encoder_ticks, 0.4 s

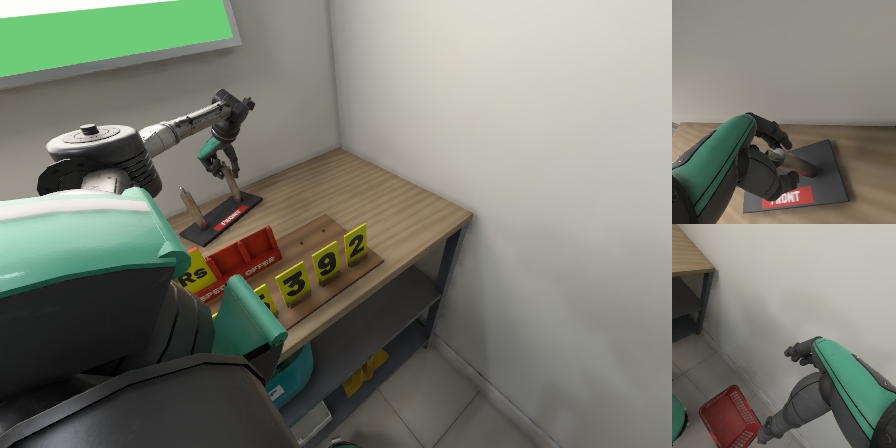R joints 87 114 -19 137 125 -91 28, 249 -292 387, 0 0 -100, 99 17 0, 96, tips 15 -12 123, 21 106 124, 4 106 125, -13 107 122, -28 104 102. L joints 110 87 -109 54 57 -85 93, 311 811 117, 2 0 -100, 54 -84 1, 30, tips 15 -24 124, 24 -70 126, 6 -69 125, -10 -41 63, -21 -38 57. Torso joints 239. Base. Head 48 36. Camera 116 65 479, 46 60 -65, 74 -67 -10
3033,3340,1833,3606,3474,1013,2365,96,15,-12,123,21,106,124,4,106,125,-13,107,122,-28,104,102,3305,3038,807,2665,2701,1080,3106,30,15,-24,124,24,-70,126,6,-69,125,-10,-41,63,-21,-38,57,239,0,0,2048,2593,2457

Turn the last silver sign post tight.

3035,3341,1834,3606,3476,1012,2365,96,15,-12,123,21,106,124,4,106,125,-13,107,122,-28,104,102,3283,2887,708,2430,2849,1027,3205,30,16,-24,124,24,-70,126,6,-69,125,-10,-41,66,-20,-39,58,238,0,0,2048,2592,2455
